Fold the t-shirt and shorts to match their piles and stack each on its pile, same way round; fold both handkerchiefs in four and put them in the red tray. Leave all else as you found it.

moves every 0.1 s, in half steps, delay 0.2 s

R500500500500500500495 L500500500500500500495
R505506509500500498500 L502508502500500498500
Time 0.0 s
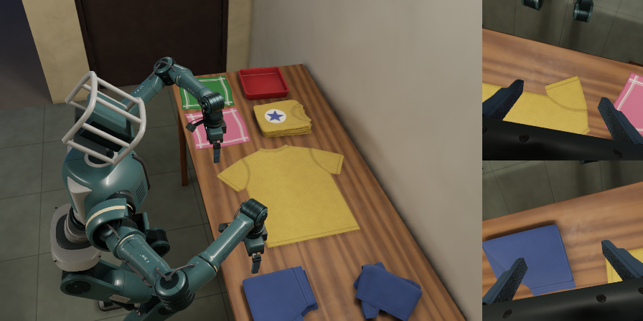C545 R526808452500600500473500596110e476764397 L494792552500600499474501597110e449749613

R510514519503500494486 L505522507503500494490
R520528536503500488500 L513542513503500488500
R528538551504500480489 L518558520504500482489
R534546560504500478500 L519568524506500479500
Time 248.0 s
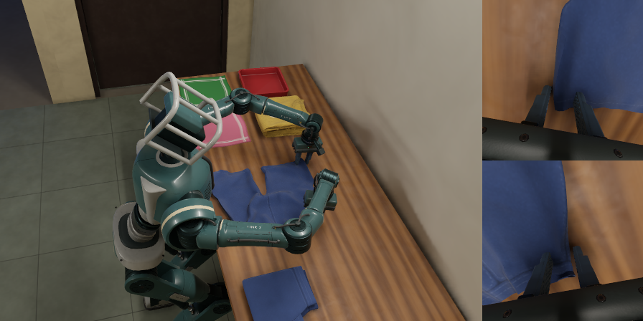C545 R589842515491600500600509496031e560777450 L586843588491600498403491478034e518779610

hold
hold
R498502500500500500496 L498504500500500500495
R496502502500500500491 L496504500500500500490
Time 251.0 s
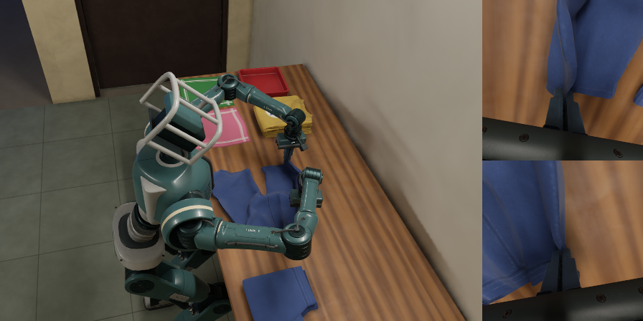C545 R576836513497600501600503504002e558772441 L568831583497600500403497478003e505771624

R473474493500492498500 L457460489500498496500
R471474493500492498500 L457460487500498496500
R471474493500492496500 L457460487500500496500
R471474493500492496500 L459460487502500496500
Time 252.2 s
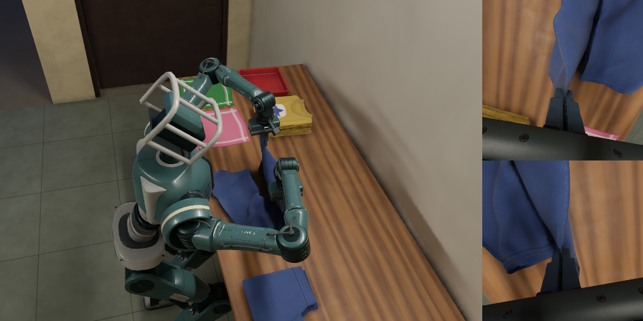C545 R558820509506600502598494520002e554762434 L542806576506600501403506476003e489760633

hold
hold
hold
hold
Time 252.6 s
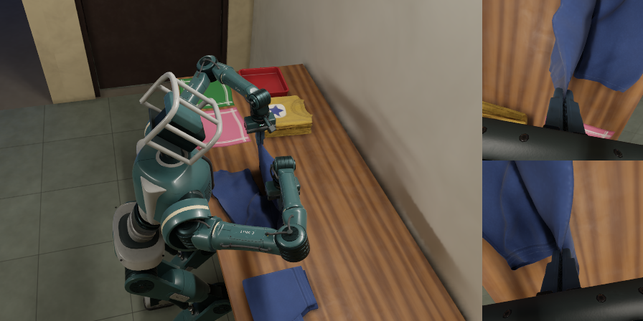C545 R556818508507600502597493521002e553761433 L539803576507600502403507476003e487758633

hold
R502500502 L502500500 B499500500
R504500502 L506500501 B498500500
R508500501 L508500501 B496500500
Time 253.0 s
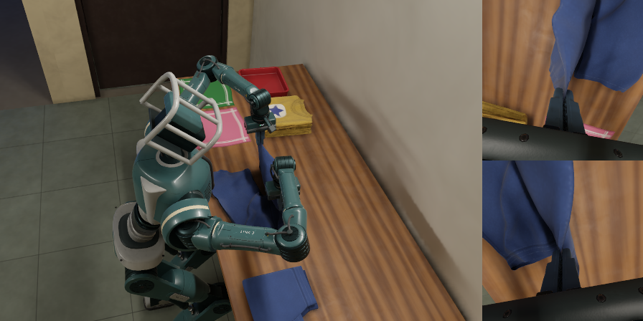C545 R556818508507600502597493521002e553761433 L539803576507600502403507476003e487758633

R510500501 L510500501 B495500500
R512500503 L512498503 B493500500
R516500504 L516498504 B492500500
R518500504 L518500504 B491500500
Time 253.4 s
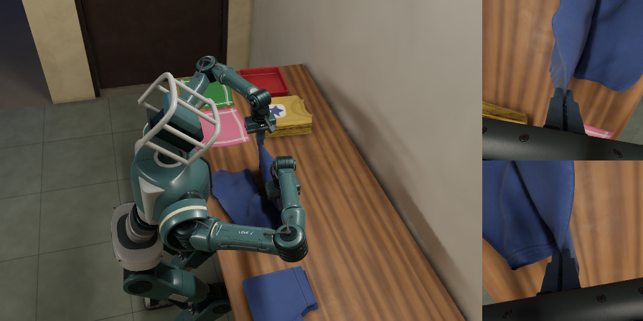C545 R556818508507600502597493521002e552761433 L539803575507600502403507476003e487758632

R520500504 L520500504 B490501500
R522500504 L521500506 B489501500
R522500504 L521500506 B488500500
R524500505 L523500507 B487500500
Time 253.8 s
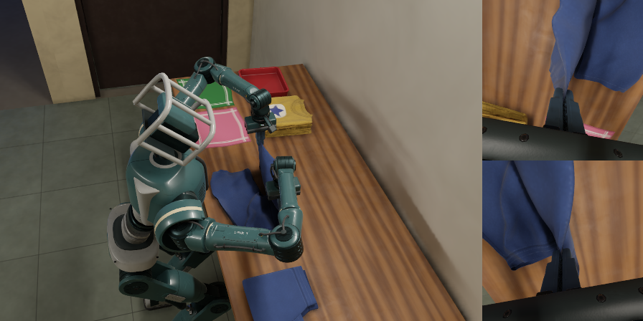C545 R556818509507600502597493521002e549762433 L539803575507600502403507476003e485758631

R527500507 L528500505 B486500500
R529498507 L529500507 B486501500
R529498507 L529500507 B485501500
R531500508 L531500508 B484501500
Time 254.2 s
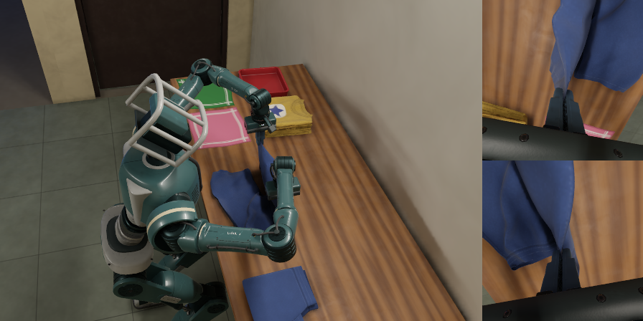C545 R556818509507600502597493521002e544762433 L539803575507600502403507476003e482758628

R531500508 L531500508 B483500500
R531500508 L531500508 B483500500
R531500508 L533500508 B483500500
R533498508 L533498508 B483501500
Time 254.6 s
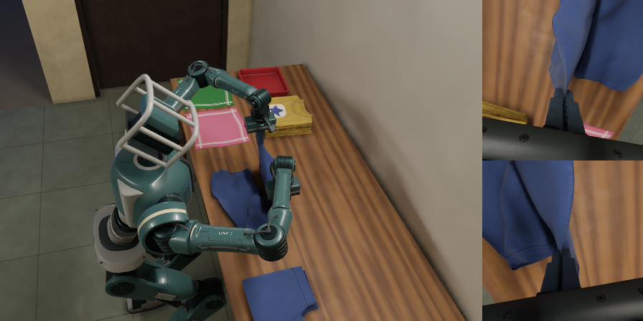C545 R556818508507600502597493521002e539763435 L539803576507600501403507476003e479759625

R535498508 L533500508 B483501500
R533500508 L533500508 B483501500
R533500508 L533500508 B483500500
R533500508 L533500508 B483500500
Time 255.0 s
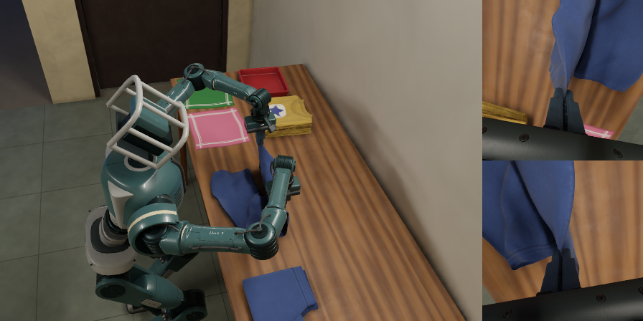C545 R556818509507600502597493521002e532764436 L539803575507600501403507476003e475759620

R531498508 L531500508e516494484 B483500500
R529500507 L531500508 B483501500
R529500507 L529498507 B484501500
R529500507e502496518 L529498507 B485501500
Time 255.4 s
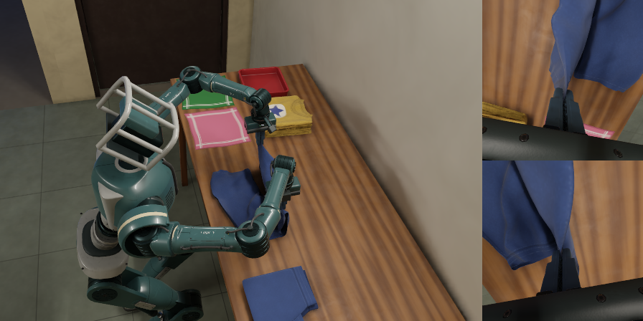C545 R556818508507600502597493521002e526765438 L539803575507600502403507476003e472759615

R527500507 L529500507 B486500500
R525498507 L525500507 B486500500
R524500505 L524500505 B487500501
R522500504 L522500504 B488500501
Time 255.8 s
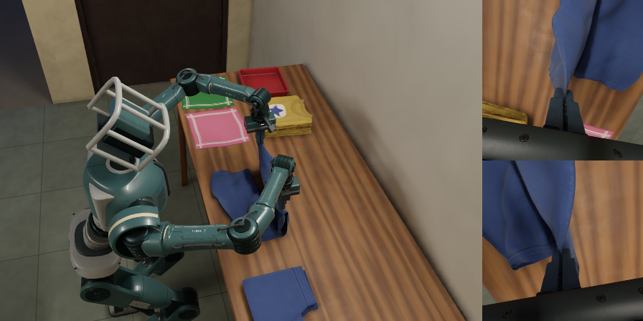C545 R556818509507600502597493521002e520765440 L539803575507600501403507476003e469759611

R522500504 L522500504 B490500500
R520500504 L518500504 B491501499
R516500504 L516500504 B492501500
R512498503 L513500506 B493500500
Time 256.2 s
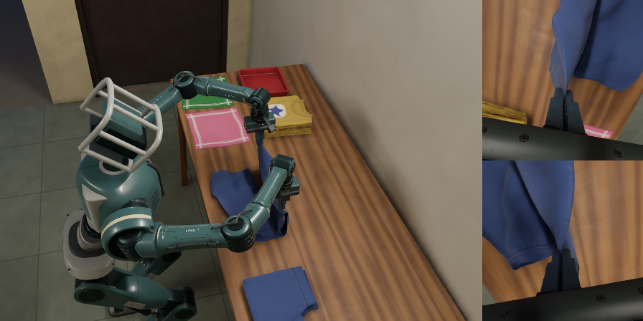C545 R556818508507600502597493521002e516765442 L539803575507600501403507476003e467759607

R510498503 L512500503 B494500500
R510500501 L510500501 B495500500
R506500503
R504500500 L502500502 B498500500
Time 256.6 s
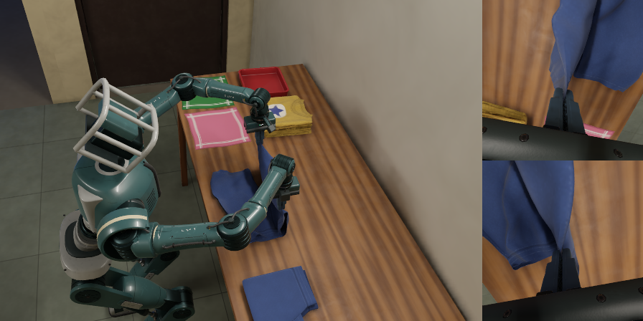C545 R556818508507600502597493521002e513766444 L538803575507600502403507476003e466760604

L502500500
hold
hold
hold
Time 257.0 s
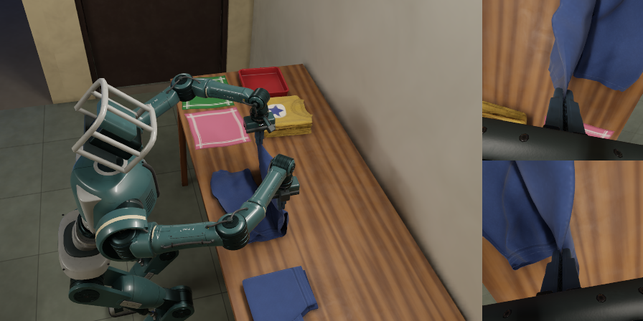C545 R556818508507600502597493521002e512766445 L538803575507600502403507476003e465760604

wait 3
R498502500 L496504500500500498500
R494506499500498496500 L490510497500500496500
R490510497503496494500 L482516496501500494500
R485514494503496490500 L475522493503500492500
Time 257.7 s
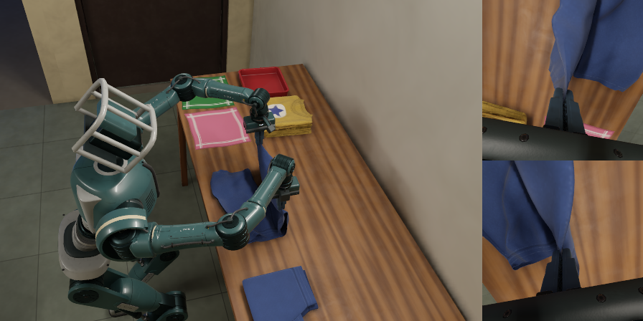C545 R556818508507600502597493521002e512766444 L538803575508600502403508476003e465760604

R481518494503496490500 L469530492503500490500
R478520496503494488500 L465534492503500488500
R479522494506494487500 L463536492504500486500
R477524493506494487500 L461536490504500486500
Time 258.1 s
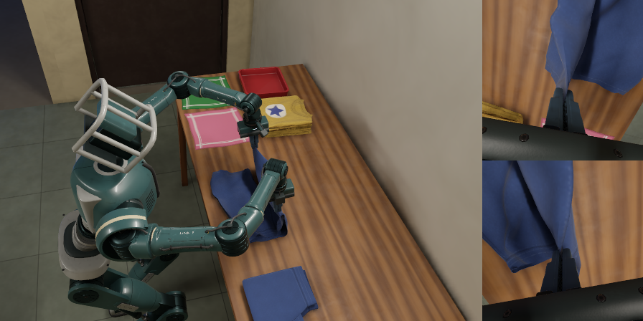C545 R552822507514599504596485524002e512767437 L532809574514599504404515476003e458762612

R475524493503494488500 L459538487504500486500
R477524493503494488500 L461538490504500486500
R477522493504494486500 L461536490504500486500
R477522493506494487500 L461536490504500486500
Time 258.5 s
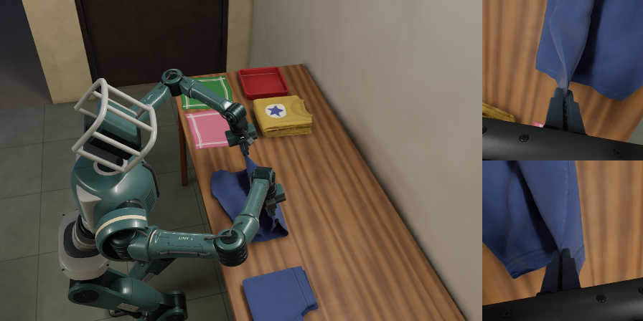C545 R548826506522597508593476527002e511768432 L525816572523597506406524476003e453764617

R477524493506494487500 L461536490504500486500
R477524493504494486500 L461538490501500488500
R476522495504494486500 L461538490503500488500e480510514
R477522493504494486500 L461536490504500486500
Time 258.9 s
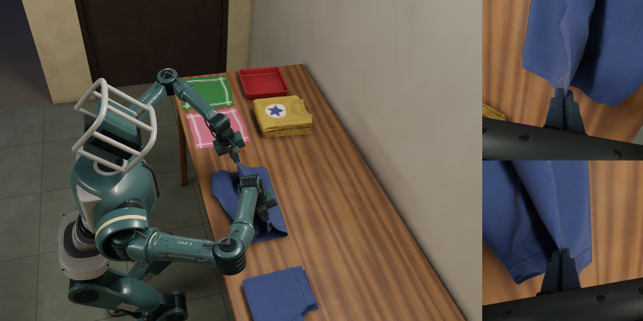C545 R542831505531594512589466530002e510769426 L516824570533594509409534477003e448767622

R477524493504494486500 L461534490504500486500
R477522493506494487500 L461536490503500488500
R478520496505494489500 L465534492503498488500
R483518494503496490500 L469530492503498488500
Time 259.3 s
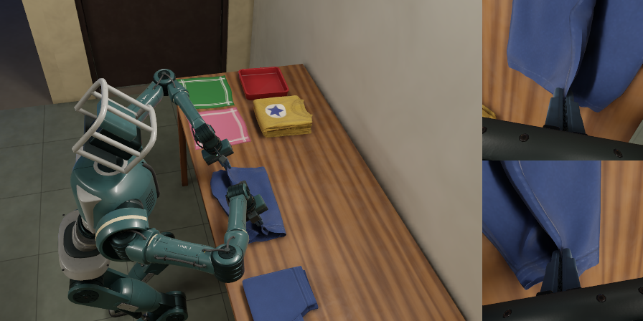C545 R537835504540590516584457533002e509771422 L508831568542590511413543478003e444770624

R484516496501496490500 L473524493503500490500
R486514496501496492500 L479520494501500492500
R490510497 L485514494501500494500
R496506498502498496500 L490510497
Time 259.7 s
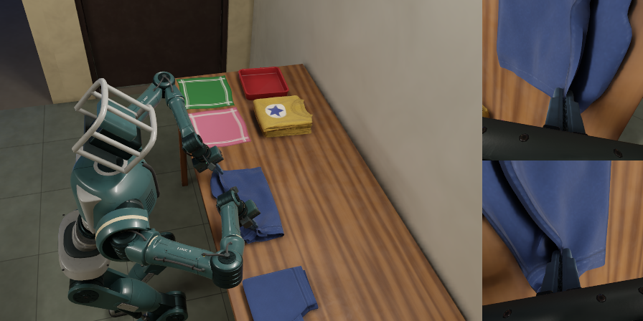C545 R533839503546586520579449535002e509774419 L501838566549586513416551479003e442774626

hold
hold
hold
hold
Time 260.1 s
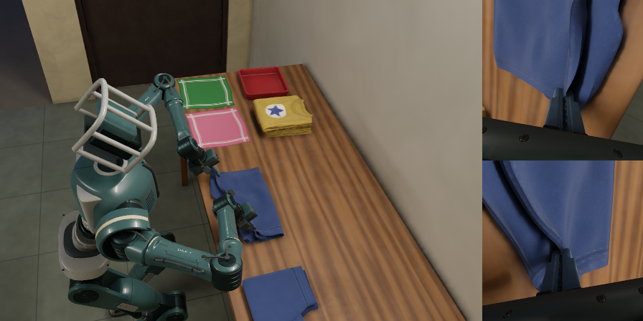C545 R532841502548585522577447535002e508775418 L499840565551585513418553479003e442776626

R494500499 L494500499
R490500497500498500500 L486500496
R489500495500496500500 L480502496
R487502494500496500500 L480502496
R488502497500496500500 L482500496
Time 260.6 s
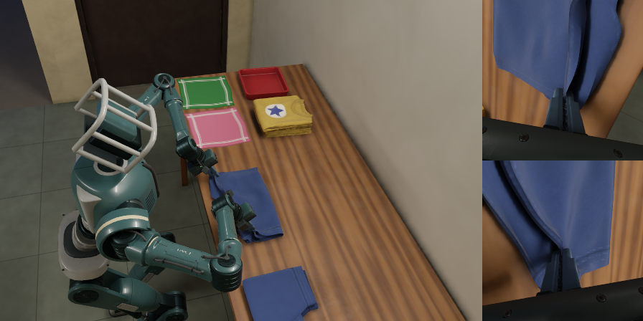C545 R530841502548585523577447536002e508775418 L497840565551585513418553479003e442776626

R490500497500498500518 L486500496500500500517
L492498497
R498496500
L500496500
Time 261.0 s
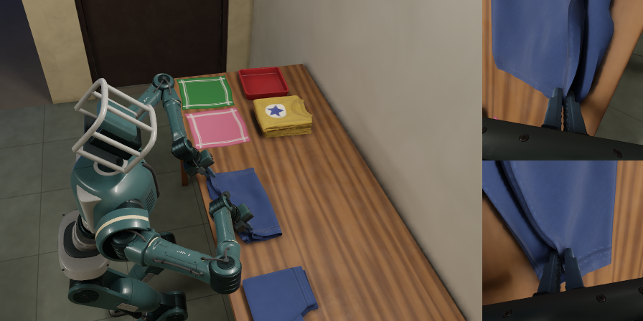C545 R528841501548585524576447537012e508776416 L494840564551585513418553479010e441777627

hold
hold
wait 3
R496500498495500506500 L496502498499500506500e504488498
R490500497493500511500 L490502497497500512500
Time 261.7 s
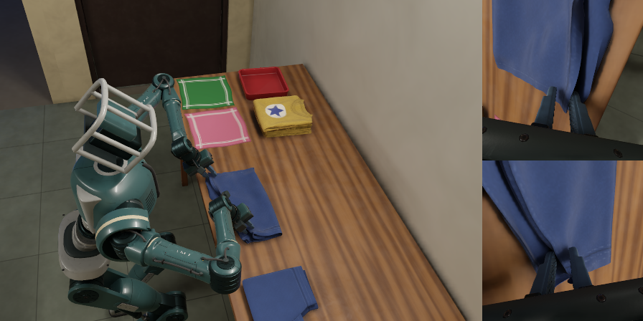C545 R528840501548585524576447537020e507775416 L493840564551585513418553479020e441776627

R487500494490500519500 L482502496494500519500
R481502492487500525500e501480506 L478502496493500527500
R479500490487500529500 L477500493492500531500
R477498489487500531500 L475500491492500531500
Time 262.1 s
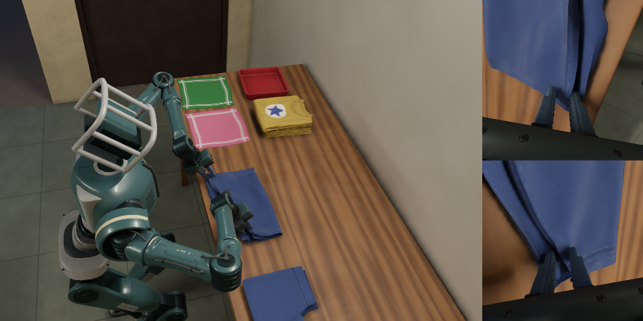C545 R526840500539590519581457540020e508773418 L491840564542590511413543477020e441774626

R477496489487500527500 L475498493493500527500
R477498487489500523500 L475498493493500525503
R479496490490500521500 L478496496493500523500
R479494490490502519504 L484492496494500519500
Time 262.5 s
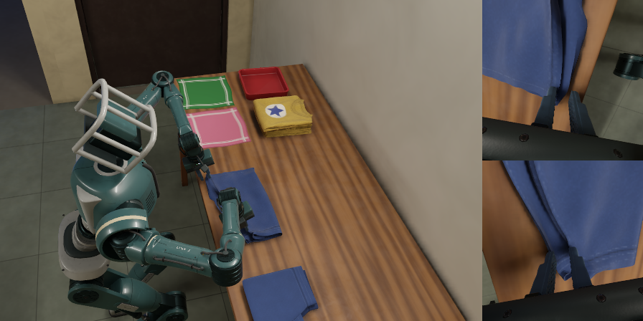C545 R522840498522597511587476543020e508771419 L486840562524597506406525476020e441773626

R483488494494506513500 L492486497496496514500
R486480496497510506503 L496478500497492506505
R490466497500512504500 L500468500498490504500
R490458499500512502500 L502460502500490502500e496476500
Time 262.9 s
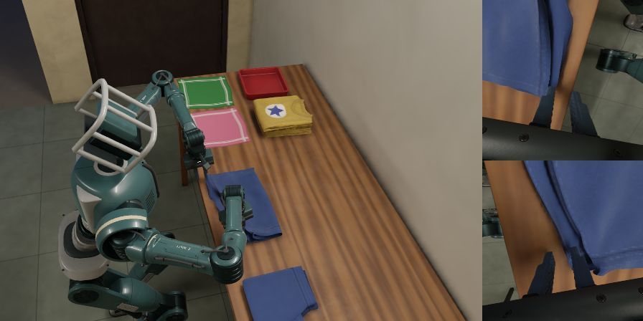C545 R518839496509599505590490543024e509770421 L483838561510599503404510474023e442772626

R490454499500510502500 L504456500500492502500e498472496
R492456501500508502503 L504458500500494502500
R494466503500506502500 L504468500498496502500
R498476502500506502500 L504478500498496502503
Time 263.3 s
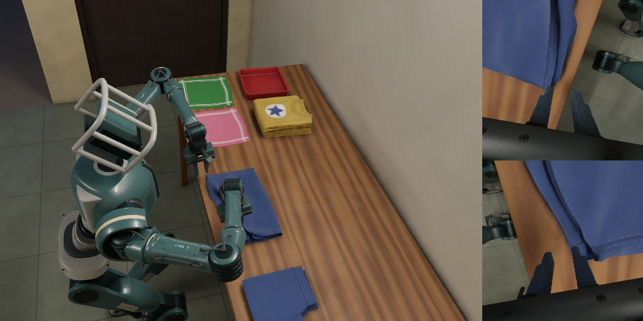C545 R516831496508600504593492535027e508766420 L483830561508600502406508468028e441768625

R498488500 L502490502
hold
L500500500
hold
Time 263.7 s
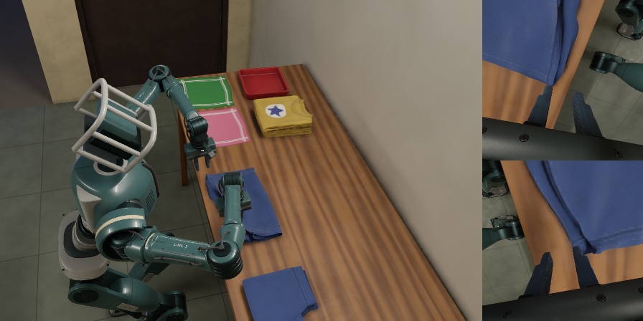C545 R515825496506600503595493531030e507764420 L484825562507600501407507465031e440766625

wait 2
L502500500
R500498500500504500500 L506498503502496500500
R500498500500508500500 L512496503502492500500
R498496500500510500503 L518494504500490502503
R496496502500512500500 L523492507500486502500
R496494502500516502503 L525490507500484502500
